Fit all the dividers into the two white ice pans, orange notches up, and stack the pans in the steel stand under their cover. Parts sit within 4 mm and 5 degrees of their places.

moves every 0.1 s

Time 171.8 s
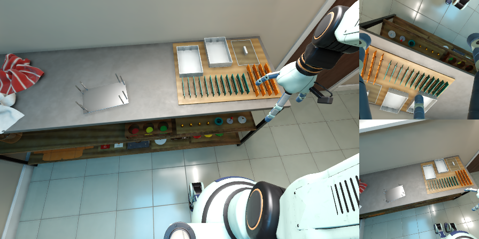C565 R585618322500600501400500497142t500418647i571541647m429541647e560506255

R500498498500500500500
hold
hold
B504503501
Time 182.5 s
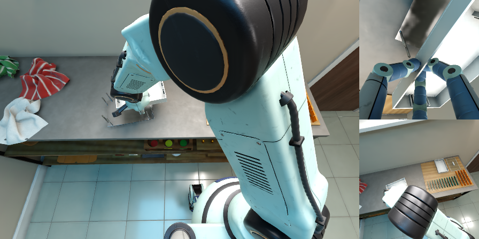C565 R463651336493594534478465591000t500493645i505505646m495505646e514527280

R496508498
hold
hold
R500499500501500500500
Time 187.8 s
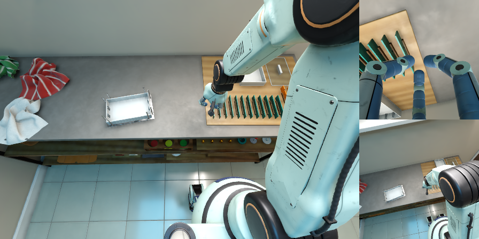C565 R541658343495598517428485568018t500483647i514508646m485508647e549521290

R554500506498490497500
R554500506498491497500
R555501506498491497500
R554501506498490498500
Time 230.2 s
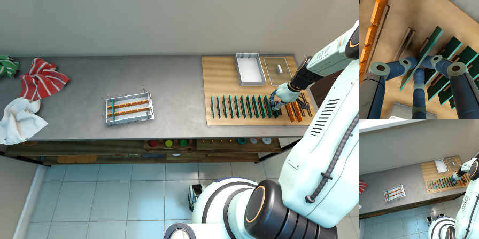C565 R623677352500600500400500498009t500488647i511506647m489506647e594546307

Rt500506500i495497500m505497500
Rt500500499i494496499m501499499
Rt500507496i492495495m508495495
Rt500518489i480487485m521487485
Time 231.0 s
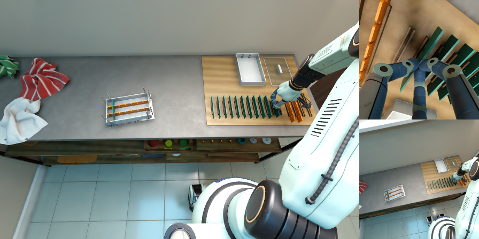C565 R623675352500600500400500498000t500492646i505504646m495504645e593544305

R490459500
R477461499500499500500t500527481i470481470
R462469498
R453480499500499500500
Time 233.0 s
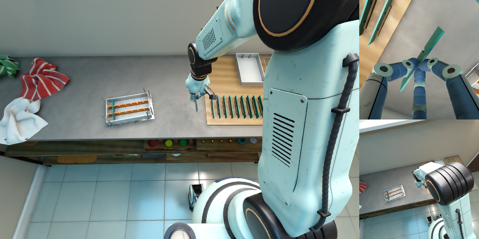C565 R518654348499600503401500488000t500492646i505504646m495504645e539525294

R447500499500498501500
R447500499
R447500499501499501500
R446500499501498500500
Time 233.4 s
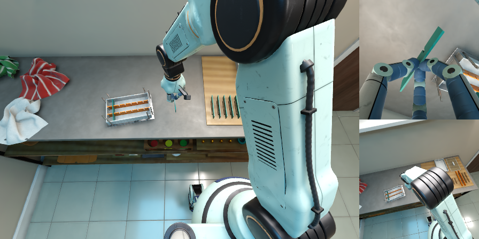C565 R498654347499600503401499486000t500492646i505504646m495504645e527529294

R446500499
R447500498500499501500
R448500498500498501500
R447500499
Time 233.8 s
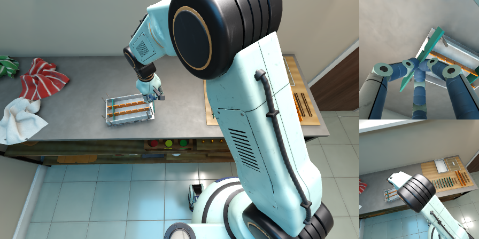C565 R471654346499600503401500484000t500492646i505504646m495504645e515536294

R446501499501499501500
R446501499501498501500
R446500498
R447502498500499501500
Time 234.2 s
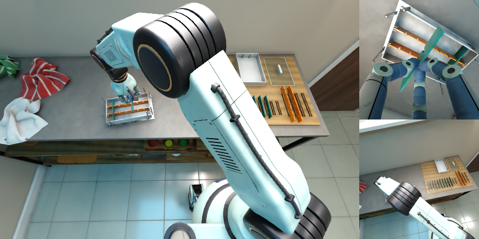C565 R447654345499600504402500482000t500492646i505504646m495504645e503547293

R450507499501498501500
R460518499
R474527499
R488527500
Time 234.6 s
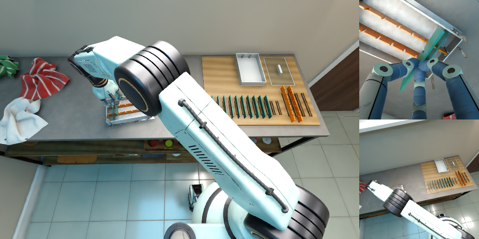C565 R429661345499600504402500480000t500492646i505504646m495504645e492562294

R497520501
R500511501
hold
hold
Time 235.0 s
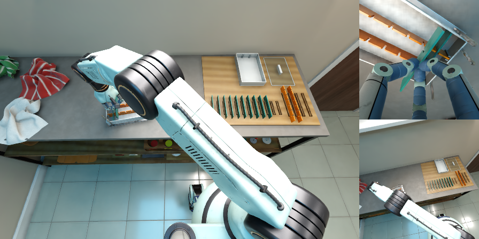C565 R428667345498600504402499480000t500492646i505504646m495504645e490565294

hold
R501500500501499500500
hold
R500500499502499500500
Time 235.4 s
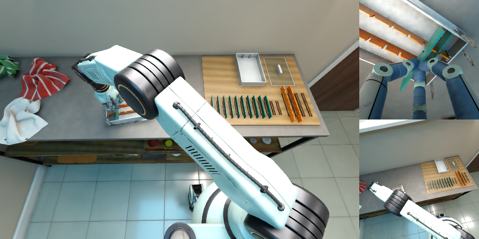C565 R429667345498600506402499479000t500492646i505504646m495504645e491565294

R500501500502499500500
R500502500
R500503500
R500504500
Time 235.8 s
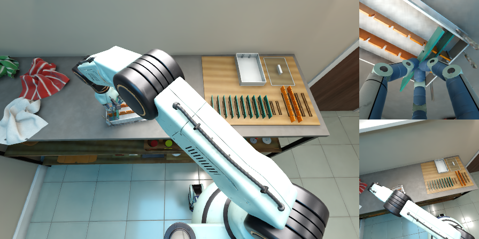C565 R429668345498600507402500478000t500492646i505504646m495504645e490564294

R500506499
R500506499
R500506499
R500507500498500500500
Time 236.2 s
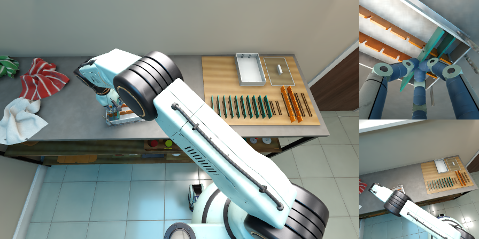C565 R428671345498600507402499478000t500492646i505504646m495504645e490566294

R500509500496500499500
R500509501496500499500
R500509501496500499500
R500506501
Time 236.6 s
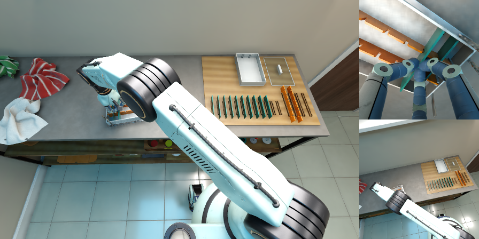C565 R429675345500600501402500478000t500492646i505504646m495504645e489572296

R500502500499500500500
hold
hold
R500502500t500521487i476485479m525485480
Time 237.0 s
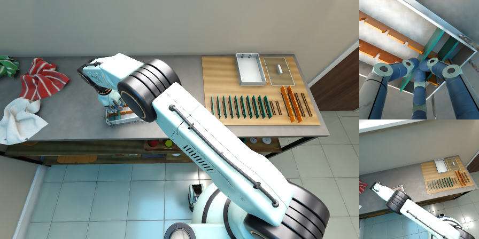C565 R429675345499600500402500478000t500492646i505504646m495504645e489573296

R500504501t500508496i491494494m509494494
R500504501t500499500i501500500m499500500
Rt500497500i502501500m497501500
R500498500t500496499i504502499m496502499
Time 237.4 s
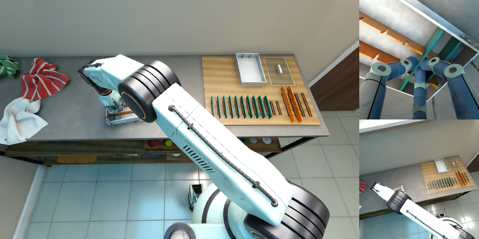C565 R429676345499600500402500478004t500488647i507506646m492506646e489574297

R500493499t500500499i502501500m499500500
R500488499t500495500i506503501m495502501
R501482500t500496501i506502501m495502501
R507472501
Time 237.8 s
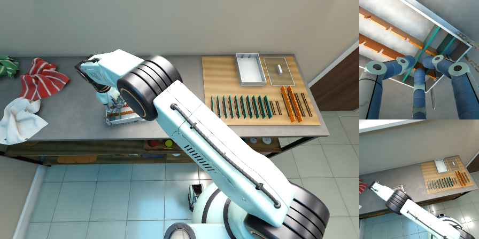C565 R429669345499600501402499478015t500484647i513508647m488508646e490570296

R516465501m497501500
R531470501500501500500
R544481501
R551491502499502499500
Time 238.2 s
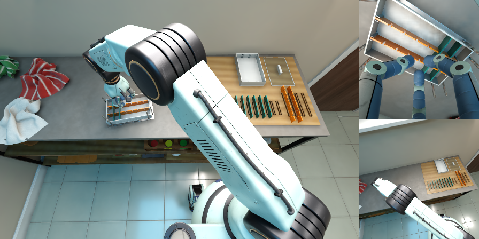C565 R444658346499600501402499479017t500483647i514508647m486508646e499553295

R553497501499502499500
R553500501500502499500
R553500501
R553500502499502500500
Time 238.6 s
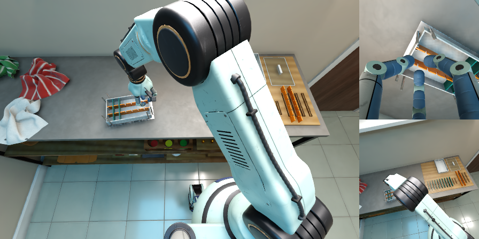C565 R468658346499600501402499482017t500483647i514508647m486508646e511541296

R553500502499502500500
R553500502500502499500
R553499501
R553500501500501499500
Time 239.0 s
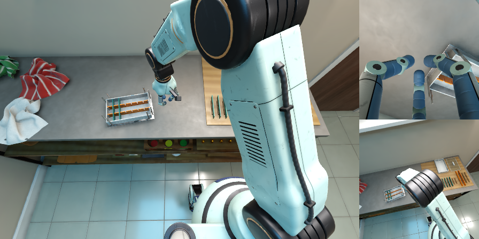C565 R489658347499600501401499484017t500483647i514508647m486508646e523534296

R553500501500502499500
R552500501499502499500
R552500502499502499500
R553500502500502500500
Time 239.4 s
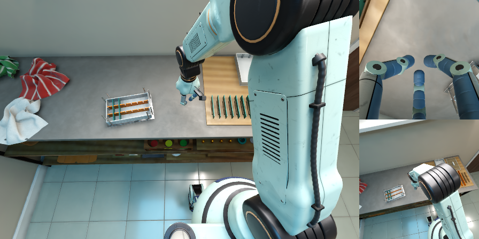C565 R515658348499600500401499488017t500483647i514508647m486508646e535529297

R553500501500502500500
R553500501500502499500
R553500502
R552500502500501499500
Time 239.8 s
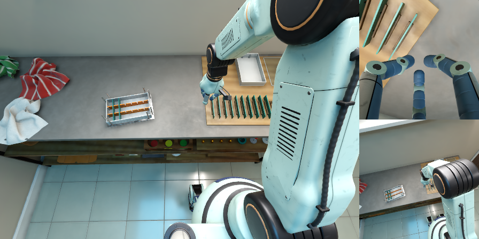C565 R539658349499600500401499490017t500483647i514508647m486508646e547526297

R552500501500502499500
R553500501500502499500
R553500502500502499500
R552500502500502499500
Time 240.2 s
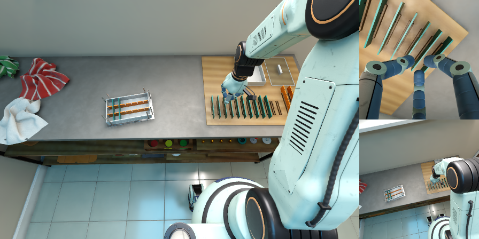C565 R562658350500600500400500493017t500483647i514508647m486508646e558526298

R553500501500502499500
R553500502500502500500
R552500502
R553501501500501499500
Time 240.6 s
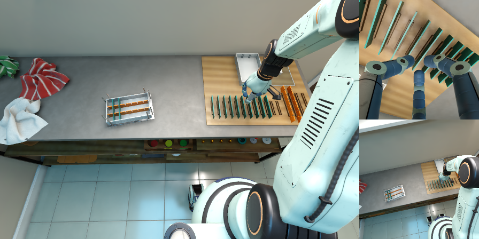C565 R583658351499600500400499495017t500483647i514508647m486508646e569528298

R553501502500502499500
R552503502500502499500
R550507501500502499500
R543518501
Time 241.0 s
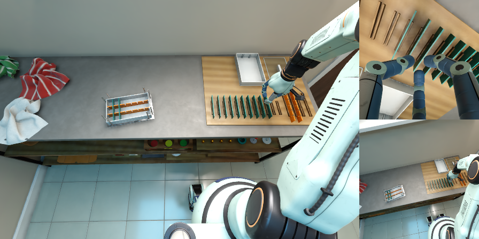C565 R606660351499600500400499498017t500483647i514508647m486508646e581532300

R533527501500501499500
R519527501
R506520501
R500510500
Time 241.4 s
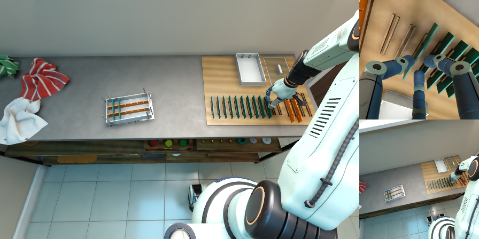C565 R616671352500600500400500498017t500483647i514508647m486508646e588540305

hold
hold
hold
R500506500
